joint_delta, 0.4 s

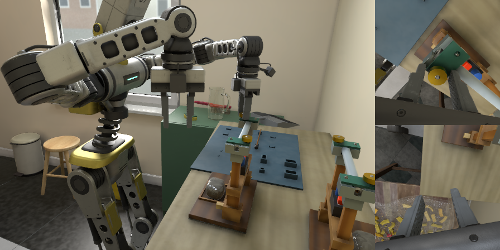R joints 125 64 -99 99 -71 109 -73, 401 -331 333, 1 0 -100, 94 35 1, 41. L joints 107 -2 -94 50 -74 97 78, 522 -26 275, 0 0 -100, 42 -91 0, 36. Torso joints 464. Base. Camera 583 -865 532, -27 90 -34, 96 29 2

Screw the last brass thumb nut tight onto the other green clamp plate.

L513501472505528485999500
